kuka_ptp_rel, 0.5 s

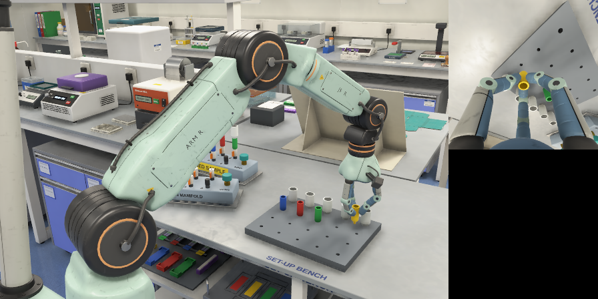R joints 20 38 77 4 57 -127, 547 -203 90, 1 1 -100, -26 97 0, 11, tips 0 -13 146, 12 7 146, -13 7 146. Torso joints 270. Base. Camera -403 -520 635, 74 56 -37, 59 -81 -4

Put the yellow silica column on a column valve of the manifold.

PTP_REL {A1 -9.74, A2 -7.22, A3 7.33, A4 -1.61, A5 -0.57, A6 10.51}
GRIP(0.0)
